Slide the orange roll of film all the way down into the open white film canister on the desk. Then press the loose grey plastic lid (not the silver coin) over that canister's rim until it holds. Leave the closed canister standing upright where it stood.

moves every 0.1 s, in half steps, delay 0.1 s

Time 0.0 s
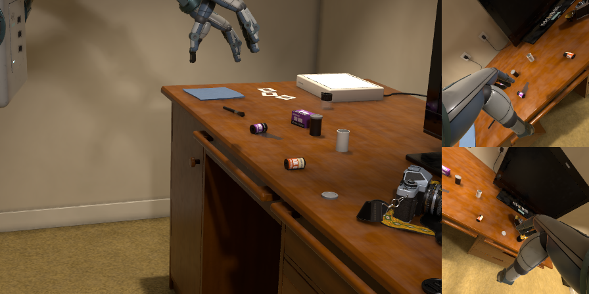C517 R501559603501600500599499515093t515490622i521603619m504605623r487605619l472601598e415506538 L499582706501600500401501485093t515510622i521397619m504395623r487394619l472398598e398514742

hold
R500504500 L500504500
R500512500e500512500 L500512500e500512500
R500526500e500528500 L500526500e500528500
R500538500e500538500 L500538500e500538500
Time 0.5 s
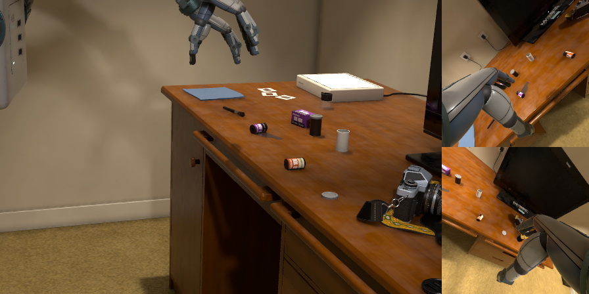C517 R501561603501600500599499515093t515490622i521603619m504605623r487605619l472601598e415507538 L499584706501600500401501485093t515510622i521397619m504395623r487394619l472398598e399515742

R502546501e500542500 L502548501e502542501
R500552500e502544499 L500554500e502544499
R500548500e501544498 L500546500e500542500
R500542500e500542500 L500540500e500542500
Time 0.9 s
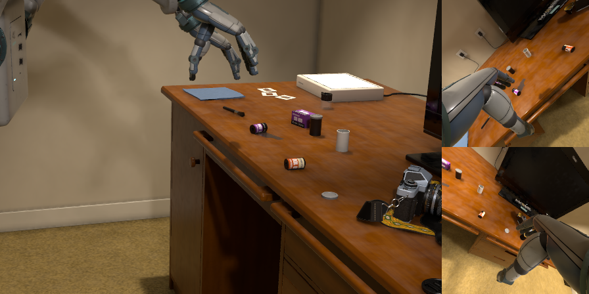C517 R501573603501600500599499515093t515490622i521603619m504605623r487605619l472601598e415518538 L499595706501600500401501485093t515510622i521397619m504395623r487394619l472398598e399526742

R500538500e500540500 L500538500e500540500
R500540500e500540500 L500542500e500540500
R500540500e500540500 L500538500e500540500
R500540500e500540500 L500538500e500540500
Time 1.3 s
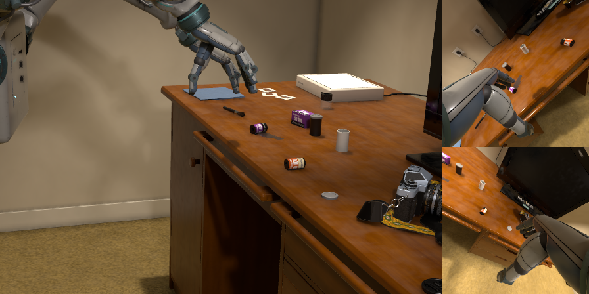C517 R502581603501600500599499515093t515490622i521603619m504605623r487605619l472601598e415527538 L499604706501600500401501485093t515510622i521397619m504395623r487394619l472398598e399535742

R500540500e500540500 L500538500e500540500
R500538500e500540500 L500540500e500540500
R500538500e500540500 L500540500e500540500
R500540500e500540500 L500540500e500540500
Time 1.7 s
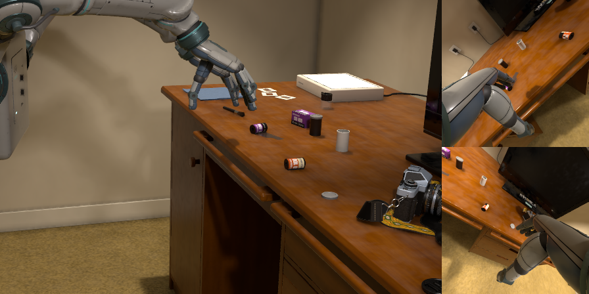C517 R501589603501600500599499515093t515490622i521603619m504605623r487605619l472601598e415533538 L499612706501600500401501485093t515510622i521397619m504395623r487394619l472398598e399541742

R500540500e500540500 L500540500e500540500
R500538500e500540500 L500538500e500540500
R500530500e498538501 L500530500e498538499
R500520500e498528501 L500518500e496530499
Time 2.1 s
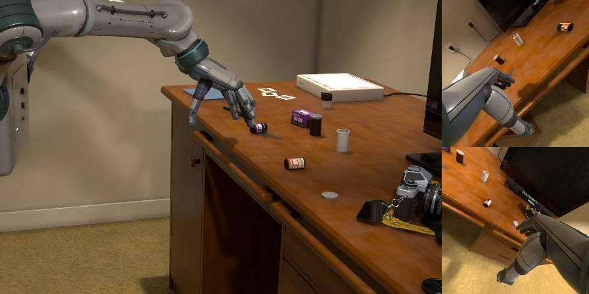C517 R502598603501600500599499515093t515490622i521603619m504605623r487605619l472601598e415544538 L499621706501600500401501485093t515510622i521397619m504395623r487394619l472398598e399552742

hold
hold
hold
hold
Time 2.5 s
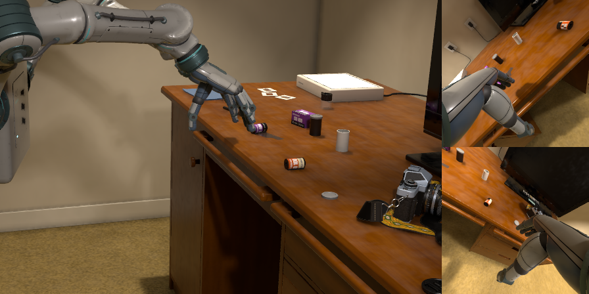C517 R501599603501600500599499515093t515490622i521603619m504605623r487605619l472601598e415546538 L499621706501600500401501485093t515510622i521397619m504395623r487394619l472398598e398554742

hold
hold
Li499500500m500509501r500503501
Li497500500m500528498r500522503l501510505
Li495500500m501553483r501551493l503534506
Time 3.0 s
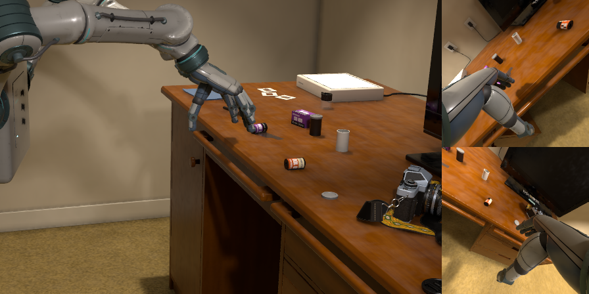C517 R501599603501600500599499515093t515490622i521603619m504605623r487605619l472601598e415546538 L499621706501600500401501485093t515510622i521397619m504400624r487396620l472399599e398554742

Lm502556468r503566467l507558491
Li497500500m502539467r503549460l508555473
Lr502524466l506535470
Lm501505491r501506484l504514478
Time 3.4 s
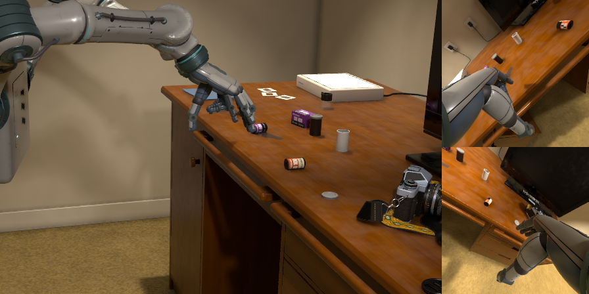C517 R501599603501600500599499515093t515490622i521603619m504605623r487605619l472601598e415546538 L499621706501600500401501485066t515510622i516397619m506462590r490466585l479463582e398554742

Lm500502497r501502494l503504490
L503500497500502500500t500492500i500507502r501501497l502501494
L510500484502510499500t500488500i500511503m500501499
L523498467507522496500t500488500
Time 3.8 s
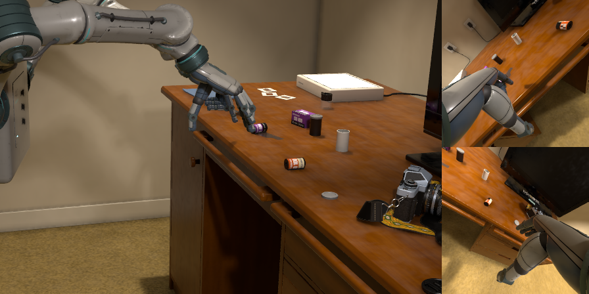C517 R501599603501600500599499515093t515490622i521603619m504605623r487605619l472601598e415546538 L499621705501600500401501486059t515506622i516400620m506463587r491468579l481467572e399554742

L537496448510534494500t500489500i500508502l501500500
L546496436512542493500t500488500i500508502
L552496429513548491500t500490500i500509501
L552496429513548491500t500492500i499511501e552516477
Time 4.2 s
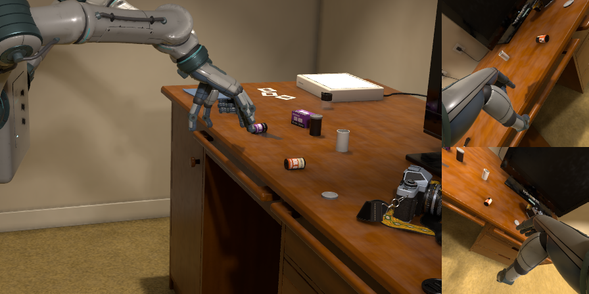C517 R501599603501600500599499515093t515490622i521603619m504605623r487605619l472601598e415546538 L508621693506599508401505514039t515491622i516412622m506464587r492468578l482467571e406553737

L550496429513548489500t500495500i499511500e552522475
L550496429513550489500t500496500i500507500e551524472
L553496427513550491500t500496500e554528469
L553496427513548491500t500501500i500502500e554534467
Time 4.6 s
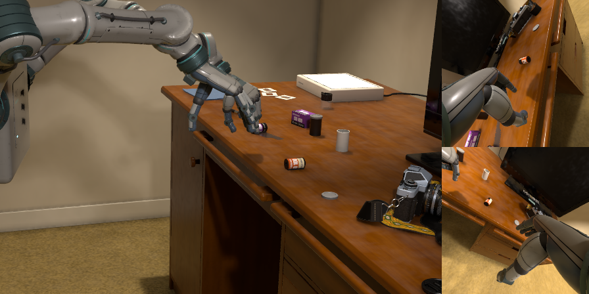C517 R501599603501600500599499515093t515490622i521603619m504605623r487605619l472601598e415546538 L521619676518597515416508553025t515484622i515423623m506464587r492468578l482467571e421558729

L552496429513548491500t501494499i501514499m500501498r500501497l501501498
L552496429513550489500t500499500i500501500m500499500r500500499l501500500
L552496431513550489500i500501500m500499500
L549496434513548491500t499500500i499493500m500499501
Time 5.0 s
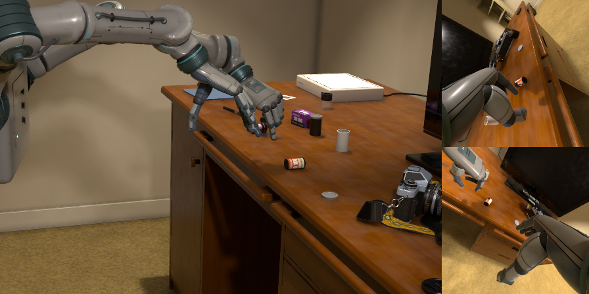C517 R501599603501600500599499515093t515490622i521603619m504605623r487605619l472601598e415546538 L533618660530594516441505581021t515481622i516428623m506463586r492469578l482468570e433567719

L543496441513546491500l500500501
L533504453511542490500t500499500
L523522469508528494500
L513532483503514497500
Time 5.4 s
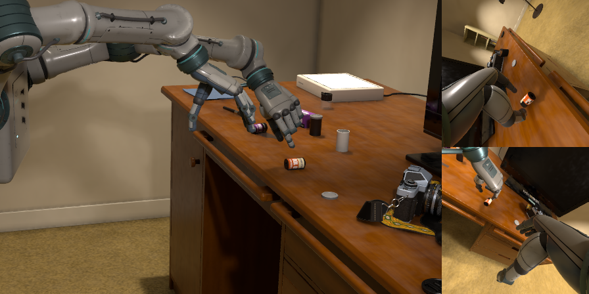C517 R501599603501600500599499515093t515490622i521603619m504605623r487605619l472601598e415546538 L540620650539591513467500594022t515481622i515425623m506463587r492468578l482468571e441576708

L506520493501506498500
hold
hold
hold
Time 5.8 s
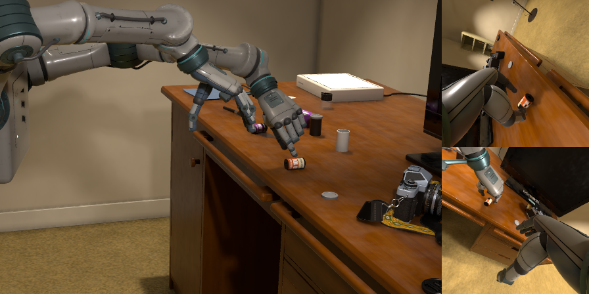C517 R501599603501600500599499515093t515490622i521603619m504605623r487605619l472601598e415546538 L541623649540591513470500595022t515481622i515425623m506463587r492468578l482468571e442578707

L503518497
L504536493500502500500
L502542492
L501536498e503522503
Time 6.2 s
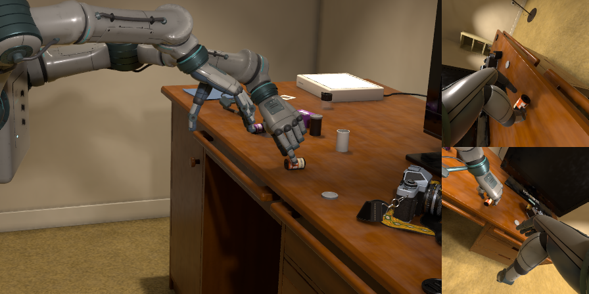C517 R502599603501600500599499515093t515490622i521603619m504605623r487605619l472601598e415546538 L542629648540591512471500596022t515481622i515425623m506463587r492468578l482468571e442580706

L500522500
hold
hold
Lt500495500i500503500
hold
